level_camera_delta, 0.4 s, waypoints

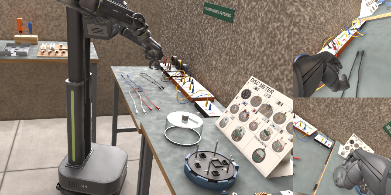R 64 379 1297, 0 100 0, 100 0 1, 12, tips 14 22 91, 14 57 92, 5 37 62, -8 34 55, -18 33 50. L 110 647 1969, -10 95 -31, -95 0 31, 11, tips 14 -22 90, 15 -54 91, 6 -37 62, -8 -34 55, -18 -33 50. Base. Camera 731, 3 40 91, 100 -8 0

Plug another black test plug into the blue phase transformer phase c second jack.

R500500500500500500499t500499500i501500500m500500500r500500500l500500500 L536518434483447501501t500500500i499498501m500500501r500500500l500500501 B500500500
